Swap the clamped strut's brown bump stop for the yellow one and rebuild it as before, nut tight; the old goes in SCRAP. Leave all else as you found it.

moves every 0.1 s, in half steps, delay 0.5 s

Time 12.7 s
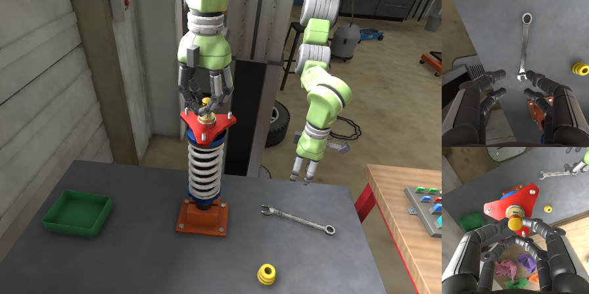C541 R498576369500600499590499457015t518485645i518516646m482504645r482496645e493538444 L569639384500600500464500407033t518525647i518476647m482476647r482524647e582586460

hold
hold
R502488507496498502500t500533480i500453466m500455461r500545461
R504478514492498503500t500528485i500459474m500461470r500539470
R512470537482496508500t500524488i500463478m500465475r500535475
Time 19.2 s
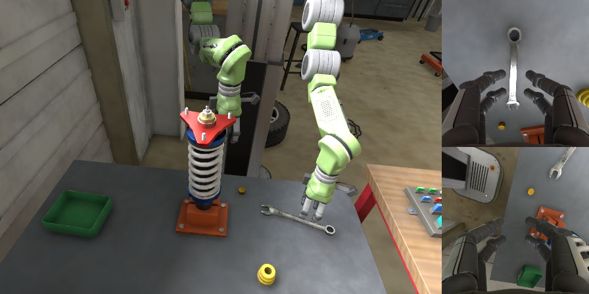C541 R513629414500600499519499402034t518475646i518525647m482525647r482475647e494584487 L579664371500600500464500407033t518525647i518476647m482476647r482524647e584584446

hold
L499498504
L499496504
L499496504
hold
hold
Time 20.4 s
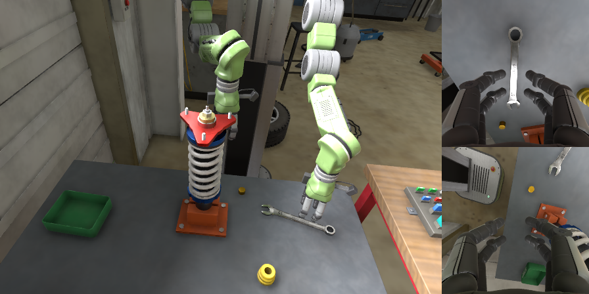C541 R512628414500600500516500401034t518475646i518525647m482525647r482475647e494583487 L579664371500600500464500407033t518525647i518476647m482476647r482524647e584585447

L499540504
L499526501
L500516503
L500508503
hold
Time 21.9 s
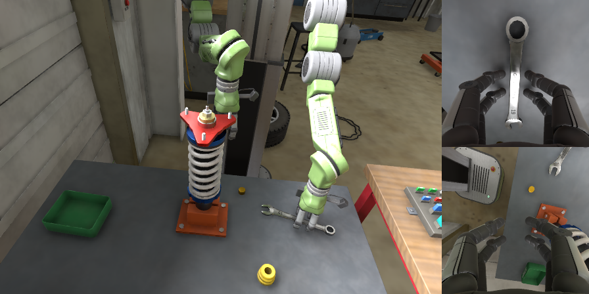C541 R512627415500600500516500401034t518475646i518525647m482525647r482475647e494583487 L578679372500600500464500407028t518521647i518477647m482476647r482521646e583584442

Lt500499500i500499500m500500501r500495500
Lr500495500
Lt500494498i500508498m500507498r500494498
Lt500482492i500524490m500523490r500478489
Lt500472485i500537480m500537480r500465478
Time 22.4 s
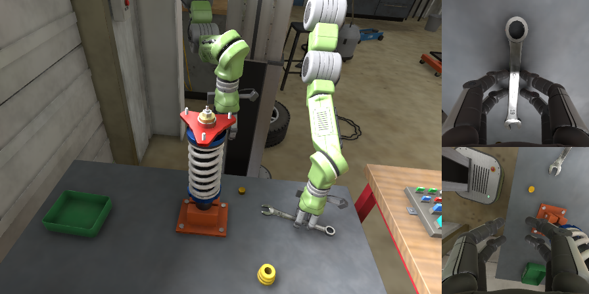C541 R512628414500600500516500401034t518475646i518525647m482525647r482475647e494583487 L578679371500600499464499407017t518514647i518482647m482480646r482515646e583584441

Lt500471483i500539477m500540477r500463475
Lt500476487i500533482m500533483r500470482
Lt500482491i500529485m500530485
Lt500482490i500530484m500531484
Lt500481489i500531483m500532483r500469481
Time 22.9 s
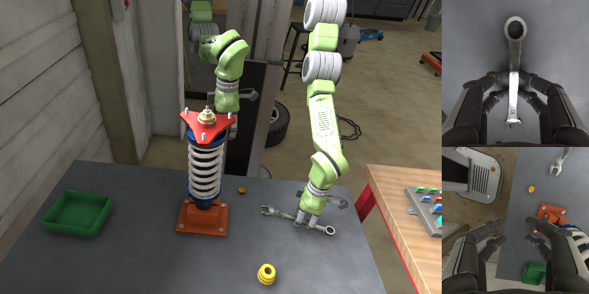C541 R512628414500600500516500401034t518475646i518525647m482525647r482475647e494583487 L578679371500600499464499407014t518512646i518482646m482482646r482511646e583584441

Lt500480489i500532482m500533482r500468480
Lt500479488i500533481m500534481r500468479
Rt500503500i500497500m500497500r500503500 Lt500479487i500534480m500535480r500467477
Rt500503499i500496499m500495499r500505499 L502514513t500478487i500535479m500536479r500466477
Rt500508498i500488497m500487497r500513497 L502510513t500477486i500536478m500537478r500465476
Rt500501500i500498500m500498500r500502500 L501502511
Rt500506499i500491498m500491498r500509498 L501494511
Rt500497502i500505502m500505502r500495502 L501478508
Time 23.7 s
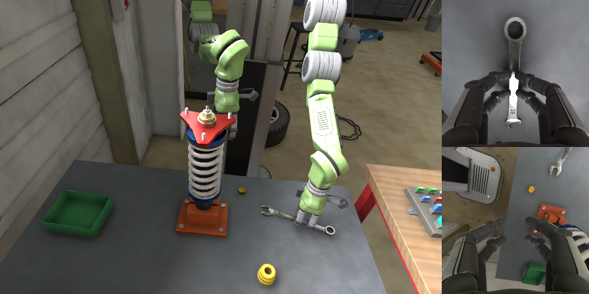C541 R512627414500600500516500401033t518475646i518524647m482525647r482475647e494583487 L578679371500600499464499407004t518506644i518486644m482485645r482508645e583584442

Rt500498501m500505501r500495501 L502458504
L500432500500502503500
L496414496503504505500
Ri500501500 L492396488505508510500
L487388478507514514500
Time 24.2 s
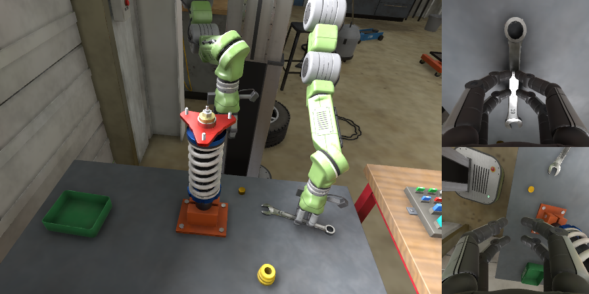C541 R512628414500600500516500401018t518482645i518516645m482516645r482484645e494583487 L578679372500600500464500407004t518506644i518486645m482486645r482509645e583585443

L482384469507516514500
L478384462508518512500
L472384459506520511500
L468384458506520508500
L465386458505520507500
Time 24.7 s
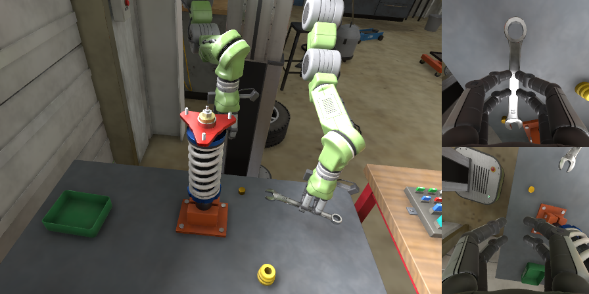C541 R512627414500600500516500401027t518478647i518522647m482522646r482478646e494583487 L577656370494600502459500409004t518506644i518486645m482486645r482509645e584583445

L462388458505520507500
L456390459504520504500
L452390458501520501500
L448394459500520500500
L444396461499520499500
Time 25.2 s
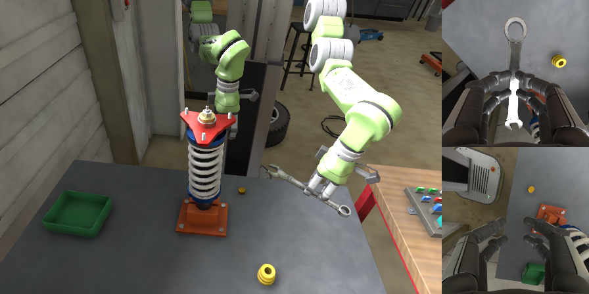C541 R512628414500600500516500401027t518478647i518522647m482522646r482478646e494583487 L571630361487599509445500416004t518506644i518486645m482486645r482509645e584572435

L437402463497518497500
L427406468493516496500
L415420476490514494500
L407432485487512488500
L411456498485506487500
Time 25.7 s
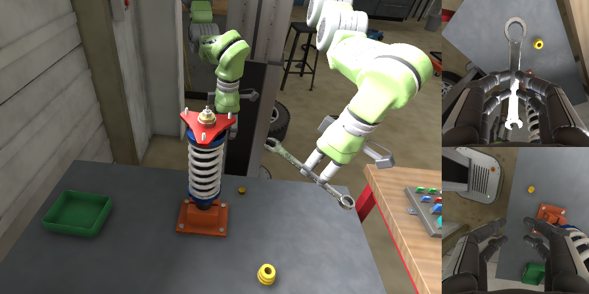C541 R512628414500600500516500401027t518478647i518522647m482522646r482478646e494583487 L559602350487598513431500427004t518506644i518486645m482486645r482509645e578550419

L421472511484502488500
L446490516490500494500
L467496516494500498500
L482498514
L487500512
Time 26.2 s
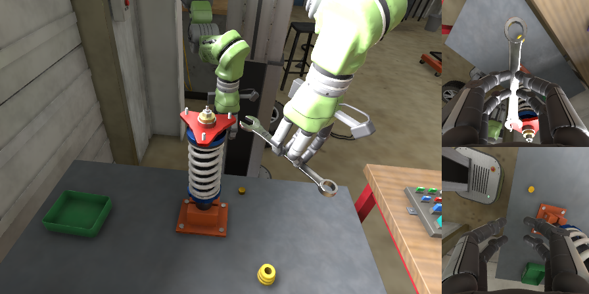C541 R512628414500600500516500401027t518478647i518522647m482522646r482478646e494583487 L536581342497600505422501437004t518506644i518486645m482486645r482509645e562529412

L492498509
L495498509
hold
hold
hold
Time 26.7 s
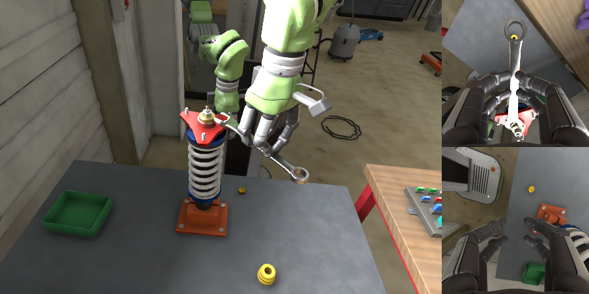C541 R512628414500600500516500401027t518478647i518522647m482522646r482478646e494583487 L526580345500600500422500437004t518506644i518486645m482486645r482509645e556531415

hold
hold
hold
R501500501
hold
L503498505
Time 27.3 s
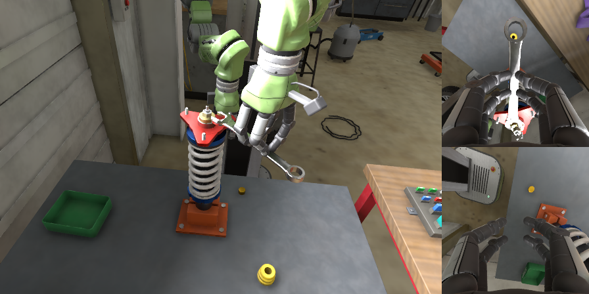C541 R512628414500600500516500401027t518478647i518522647m482522646r482478646e494583487 L525581345500600500422500437004t518506644i518486645m482486645r482509645e556531416

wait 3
L496496504500498500500
L491496508
L489496509500498500500
L492496509
L494496510
L495496509
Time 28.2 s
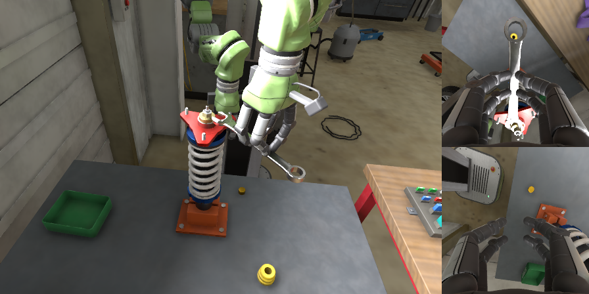C541 R512628414500600500516500401027t518478647i518522647m482522646r482478646e494583487 L526581345500600500422500437004t518506644i518486645m482486645r482509645e556532416

L495498509
L496496507
L495498509
L495498509
L492496509
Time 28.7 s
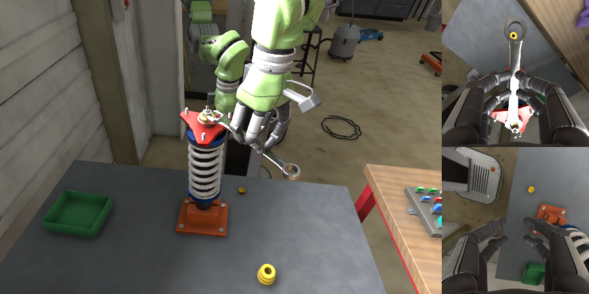C541 R512628414500600500516500401027t518478647i518522647m482522646r482478646e494583487 L523580347500600500423500436004t518506644i518486645m482486645r482509645e554532416

L491496510
L494496510
L496496510
L496498510
L496498510
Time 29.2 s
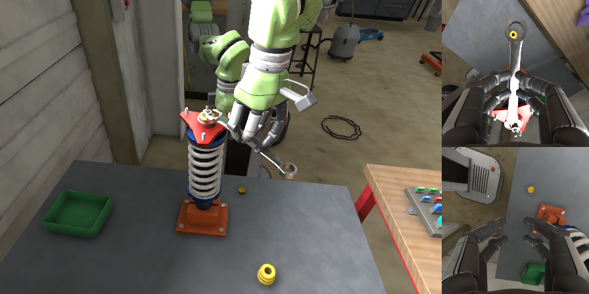C541 R513628414500600500516500401027t518478647i518522647m482522646r482478646e494583487 L522581347500600500423500436004t518506644i518486645m482486645r482509645e554532417

R501498501 L495498509
L494496510
L494496510
hold
hold
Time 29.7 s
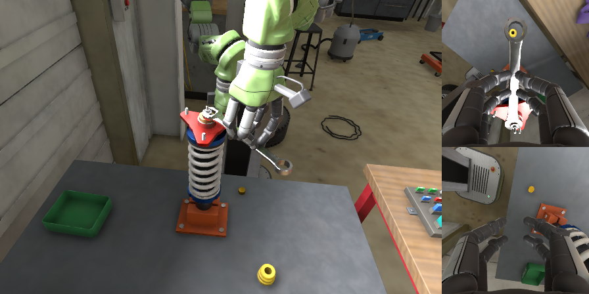C541 R512628414500600500516500401027t518478647i518522647m482522646r482478646e494583487 L520580349500600500423500436004t518506644i518486645m482486645r482509645e553533418

hold
L505498507500496500500
L508498509500492500500
L511498515500486500500
L515496519500480500500
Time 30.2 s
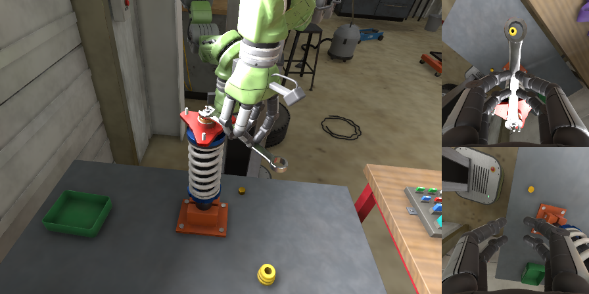C541 R512628414500600500516500401027t518478647i518522647m482522646r482478646e494583487 L519580350500600500423500436004t518506644i518486645m482486645r482509645e552533419

L519498524501476499500
L520498526501474499500
L519498527501472499500
L517498529501472499500
L517498529501472499500
L516498527501474499500e508506515
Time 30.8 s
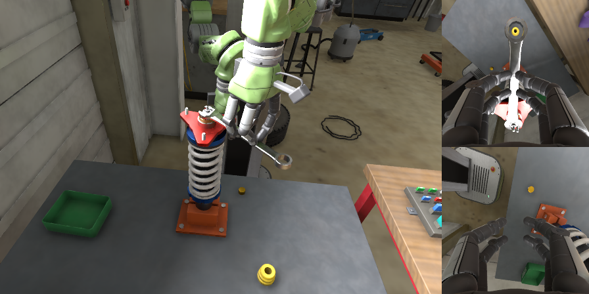C541 R512628414500600500516500401027t518478647i518522647m482522646r482478646e494583487 L521580353500600500431500428004t518506644i518487645m482486645r482509645e554537421

Re500500497 L513498528501474499500e510496519
Re501502496 L513498528501474499500e510494519
Re501504496 L512498529501474499500e510496519
Re501504496 L510498528501474499500e510496519
Re501504496 L509498526501476499500e508498518
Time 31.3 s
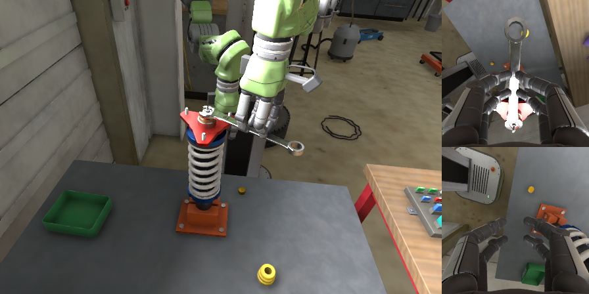C541 R512628414500600500516500401027t518478647i518522647m482522646r482478646e494583487 L525580358500600500448500415004t518506644i518487645m482486645r482509645e557540425

Re501504496 L507498525500478500500e507500517
Re501504496 L506498521500482500500e507498514
L504498514501488499500e503494508
Re500502497 L503498508e501494501
Re500492503 L502498504e500498497
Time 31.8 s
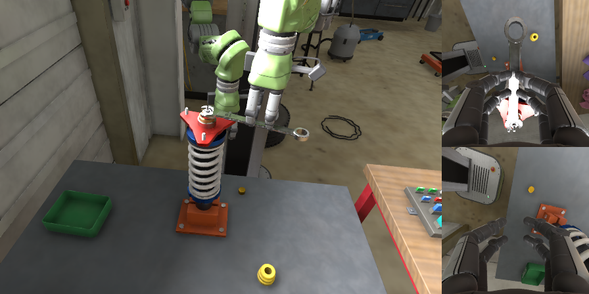C541 R512628414500600500516500401027t518478647i518522647m482522646r482478646e494584487 L528580365500600500471500404004t518506644i518487645m482486645r482509645e560540432

Le498502496
hold
L502498504500500500500
hold
L503498503
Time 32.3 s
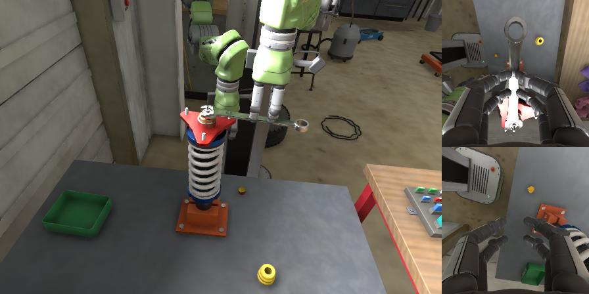C541 R512628414500600500516500401027t518478647i518522647m482522646r482478646e494584487 L529580368501600500482500402004t518506644i518487645m482486645r482509645e561540435

L510498504
L520498504
L540498506
L560498508502502504500
L584502510504502511500
L597510511503504518500
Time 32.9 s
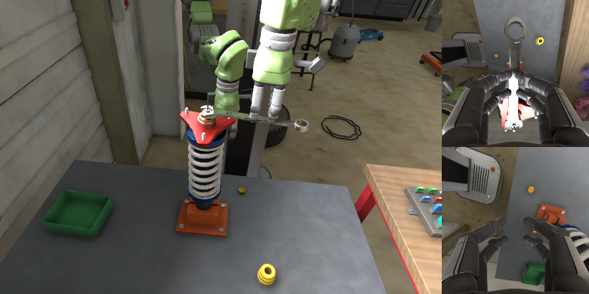C541 R512628414500600500516500401027t518478647i518522647m482522646r482478646e494584487 L529580368500600500483500402004t518506644i518487645m482486645r482509645e561541435

L600534508504504522500
R501496501 L593558507506506524500
R508486494499500501500 L574586507506508521500e550556512
R519472485e510482477 L556606506505508515500e538562512
R534450471500498503500e521466458 L541618505503508508500e523564510
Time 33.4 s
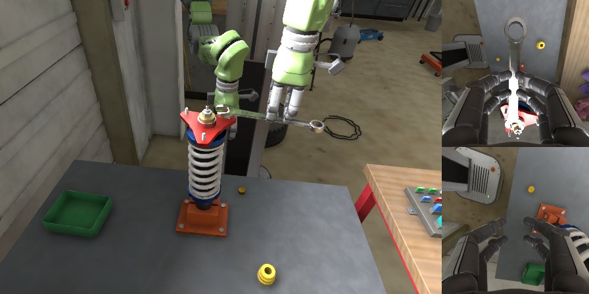C541 R512628414500600500516500401027t518478647i518522647m482522646r482478646e494584487 L543581369495600502482501402004t518506644i518487645m482486645r482509645e571543439

R547428459499496504500e515472468 L534618504500508503500e518558510
R554414451499496504500 L533622505500508500500e512556511
R556408448499496504500e523458456 L530620505497506497500e510552509
R555402444500498503500e522468460 L530620505495506493500e506546508
R549404445502500504500 L527624508495506490500
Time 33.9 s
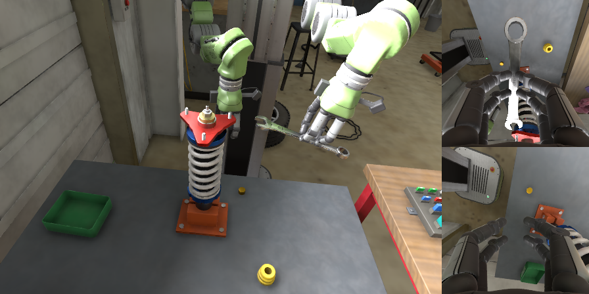C541 R514625413500600500516500401027t518478647i518522647m482522646r482478646e495583485 L561598371479597506476501403004t518506644i518487645m482486645r482509645e582555442

R537398440 L527620505495506488500
R525398442500502503500 L526620504493506483500
R503404442499504501500 L523618504492506479500
R481406440499504499500 L519614506490504478500
R448420447500504497500e482398463 L512602505490504481500e493520499
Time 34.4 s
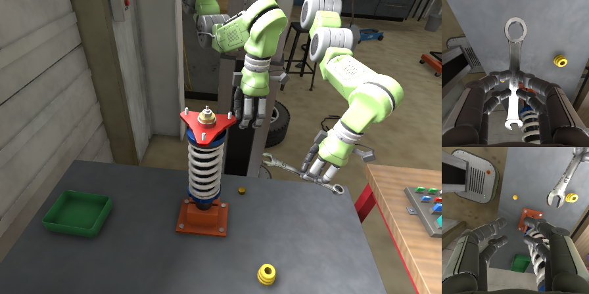C541 R529602398496600498519498402027t518478647i518522647m482522646r482478646e506564464 L571634371480598508469501405004t518506644i518487645m482486645r482509645e585571444

R423436454500504497500 L506588505492502485500e491516486
R403456465498506496500 L500564503e493506481
R389478474500508497500 L499544501
R386492484498510496500 L499522499
R393506491498512496500 L499510501
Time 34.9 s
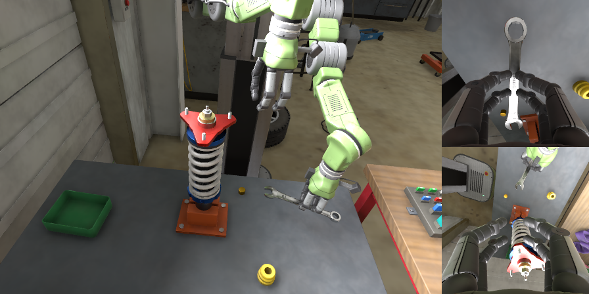C541 R532579383494600499517500401027t518478647i518522647m482522646r482478646e509543452 L577662372494600504465501406004t518506644i518487645m482486645r482509645e584578444

R419512498500510497500 L499502504
R448512502500508497500
R475508502
hold
hold
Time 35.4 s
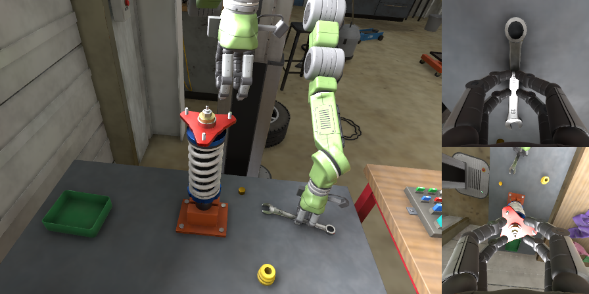C541 R505569374498600499510499400027t518478647i518522647m482522646r482478646e496532447 L579679372500600501464501407004t518506644i518486645m482486645r482509645e583580440

hold
L500498503500500500500
hold
hold
hold
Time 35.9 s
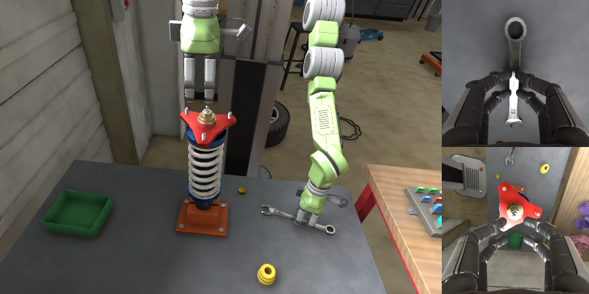C541 R495571373500600499505499400027t518478647i518522647m482522646r482478646e492534447 L578679372501600500464500407004t518506644i518486645m482486645r482509645e583580441

L500496503
hold
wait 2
R499500504 Lr500464474
R499504504 L500500503t500484491i500528484m500528484r500472482
R499510504 L499500504t500513503i500498500m500499500r500503500
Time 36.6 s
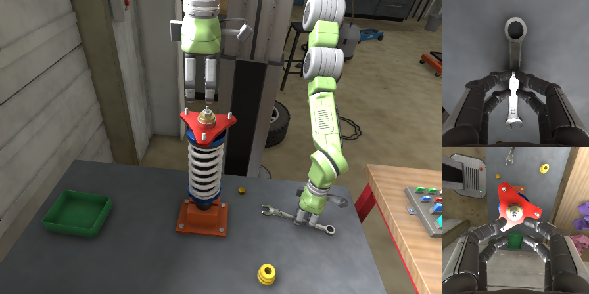C541 R495571373500600499505499400027t518478647i518522647m482522646r482478646e492534447 L579679372501600500464500407004t518506644i518487645m482486645r482509646e583581441

R499520504501498499500 L499500504t500545504i500463503m500463503r500541503
R497530503 Lt500556503i500451502m500452502r500553502
R496534502 Lt500544498i500453499m500454499r500551498
R499532501 Lt500518497i500477497m500476497r500536494
R499524501500498500500 Li500493498m500492498r500519494
R500516503 L499496501m500499500r500502499
R499506504 L500486503r500495502
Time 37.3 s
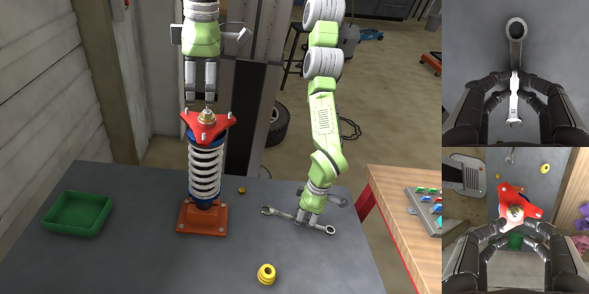C541 R495574373500600500505500400027t518478647i518522647m482522646r482478646e492536447 L578679372501600500464500407024t518520647i518481646m482481646r482516647e583581441

L500472503r500493502
L499450504500504497500r500495502
L493430505497508492500
L484414510490518481500
L474402514482528469500
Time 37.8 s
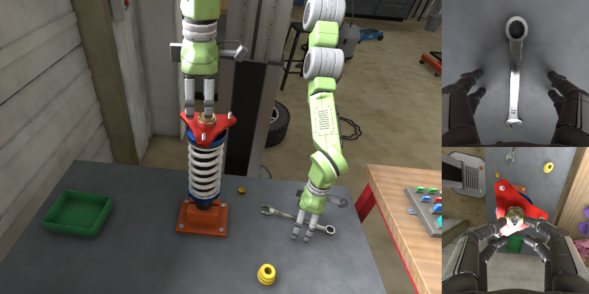C541 R495581373500600500507500400027t518478647i518522647m482522646r482478646e492541447 L578679372501600500464500407109t518562646i518438646m482437646r482570644e583581441

L464394516473538458500
R499498504500500500500 L459392520464544453500
L459394520457546454500
L462398519452546458500
L463404518448546462500
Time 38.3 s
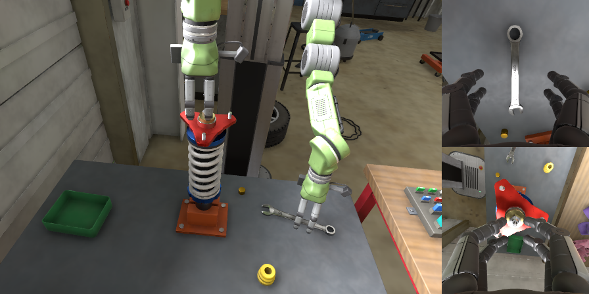C541 R495581373500600500507500400027t518478647i518522647m482522646r482478646e492542447 L577663373510599494456499410109t518562646i518438646m482438647r482562647e581581453

L466408518444546467500
L466408515440546474500
L467408513438546480500
L467406511435548486500
L465404512436548491500
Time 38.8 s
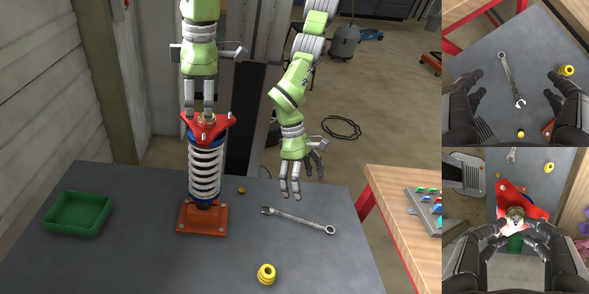C541 R495581373500600501507501400027t518478647i518522647m482522646r482478646e492541447 L568635376535580452424494435109t518562646i518438646m482438647r482562647e581583478

L464404511439544497500
L464408508446540501500
L469428508459530501500
L479450506475520502500
L487474502486510501500
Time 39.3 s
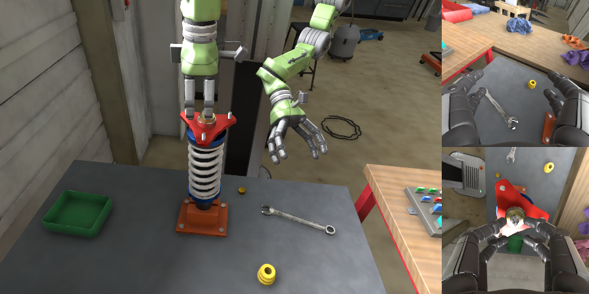C541 R495581373500600500507500400027t518478647i518522647m482522646r482478646e492541447 L559610378518536408404486476109t518562646i518438646m482438647r482562647e595585499

hold
hold
L500498503
hold
hold
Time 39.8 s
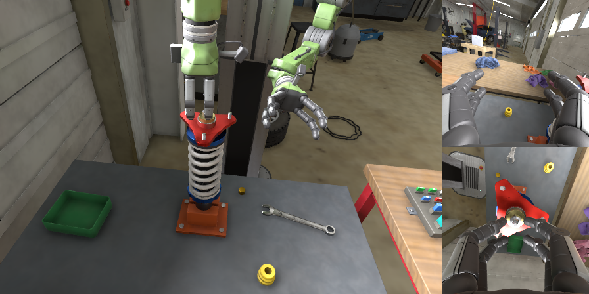C541 R495581373500600500507500400027t518478647i518522647m482522646r482478646e492541447 L551591379492502400402482507109t518562646i518438646m482438647r482562647e599586506

L499498501
L499498499
hold
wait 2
R500498500500498500500t500503500i500497500m500498500r500502500
Rt500505500i500495500m500495500r500505500
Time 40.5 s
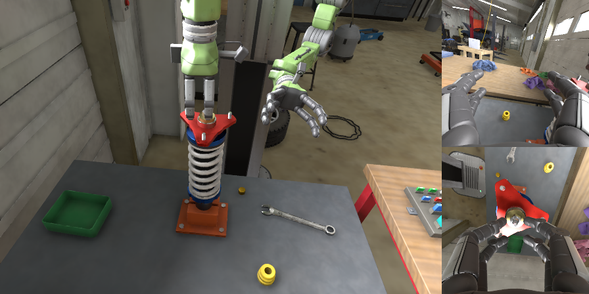C541 R495581373500600500507500400027t518478647i518522647m482522646r482478646e492542447 L551590379492501400402483508109t518562646i518438646m482438647r482562647e599586506

R500500500499498501500t500505500i500495500
R499500501t500505500i500495500m500495500r500505500
Rt500501500i500495500m500495500r500505500
Rt500500499i500496500m500495500r500505500
Rt500505498i500494498m500495498r500505498
R499500501500496500500t500512495i500486493m500488494r500512494
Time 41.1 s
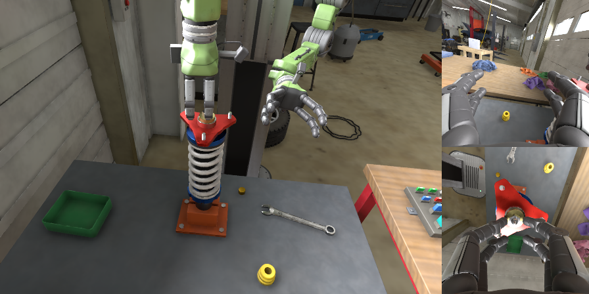C541 R495581373500600500507500400023t518481647i518520647m482520646r482480646e492541446 L551590379492501400402483508109t518562646i518438646m482438647r482562647e599586506

R500500500500478500500t500518493i500478489m500481490r500519490
R501498496500454500500t500518492i500478489m500483491r500517491
R505498491500422500500t500517493m500487494r500513494
R508504488500398500500t500509496i500484493m500492496r500508496
R511504488500384500500t500510496i500483492m500491496r500510496e504488490
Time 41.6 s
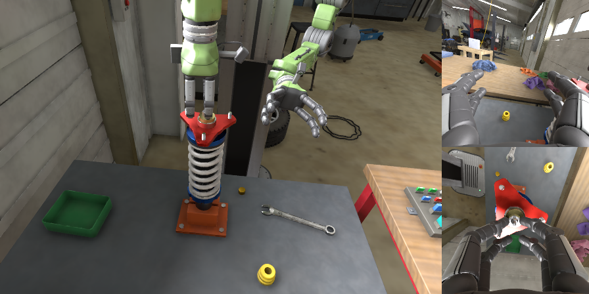C541 R495581373500600500508500400015t518483646i518514647m482512645r482488645e492541446 L551590379492501400402483508109t518562646i518438646m482438647r482562647e599586506

R514504491500380500500t500511495i500482491m500489495r500511495e506494490
R515504495500380500500e507500493
R515504498500380500500t499512494i500480490m500487493r500513493e507504495
R516504500500380500500e507504498
R516504503500380500500e507502501
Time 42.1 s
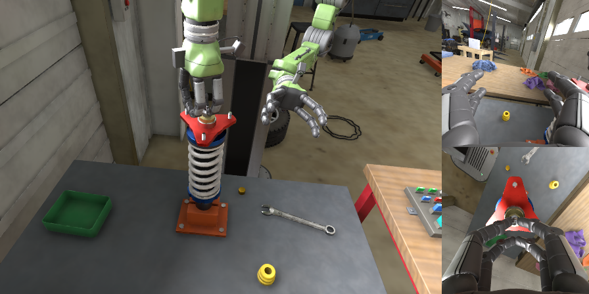C541 R496581370500600500563500423005t519489644i518511645m482506642r482494642e492537445 L551590379492500400402483508109t518562646i518438646m482438647r482562647e599586506

R515504508499380499500e506504505
R512504511499380499500e506508508
R511504512499380499500e504508511
R508504515500380500500e504508511
R504504517500380500500e502508515 L499500501
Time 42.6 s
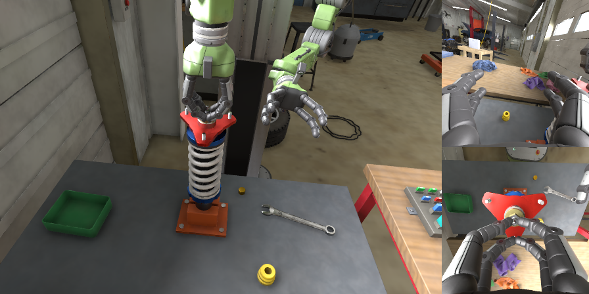C541 R501581369500600500598500518005t519490644i518511645m482506642r482495642e494537443 L551590379492500400402482508109t518562646i518438646m482438647r482562647e599586506

R501504517500380500500e501510517
R498504517499380499500e498510517
R495504517499378499500e497506519
R491504516500378500500e495504517
R488504513500378500500e494504513
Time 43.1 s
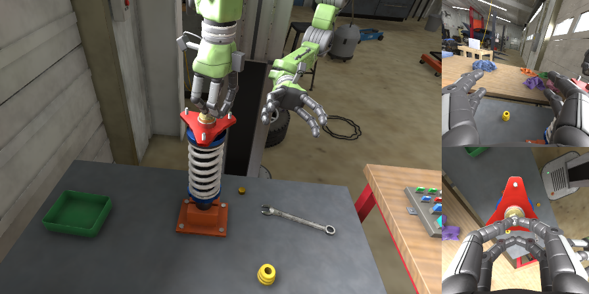C541 R504580372500600500543500590005t518490644i518511645m482506642r482495642e495537445 L551590379492500400402482508109t518562646i518438646m482438647r482562647e599586506

R485504511501380499500e494506510
R483504507501380499500e491506508
R483504504500380500500e492502506 Le500502500
R483504501500382500500e493496505 Le500504500
R486504498500402500500e493496502
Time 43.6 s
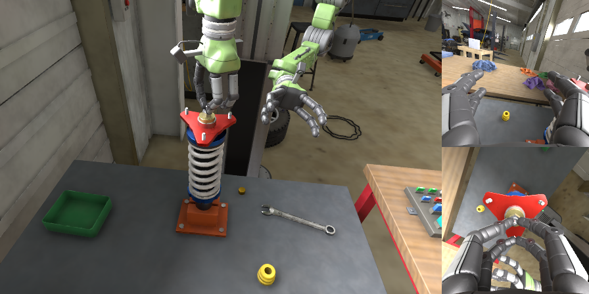C541 R503580377499600500434500575005t518490644i518511645m482506642r482495642e495538450 L551590379492500400402483508109t518562646i518438646m482438647r482562647e599586506

R490504499501428499500e494502498
R496504499501460499500
hold
hold
hold
